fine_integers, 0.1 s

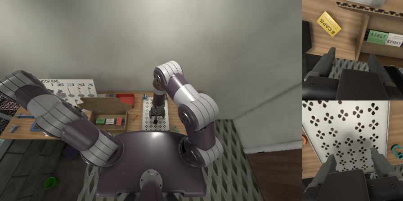R 319 -42 105, 0 0 -100, 0 -100 0, 83. L 291 515 149, 0 -1 -100, 0 -100 1, 78. Base. Head 0 60. Camera 9 4 904, 50 0 -87, 0 -100 0
31926,-4165,10519,31397,-73,-27,8305,29109,51530,14897,31361,-77,-10,7760,0,0,0,13,10484

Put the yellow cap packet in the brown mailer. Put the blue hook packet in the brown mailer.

32628,-5247,10365,31374,475,-173,8305,29091,52050,14470,31340,744,-22,7760,-1,-4,-1,11,10483
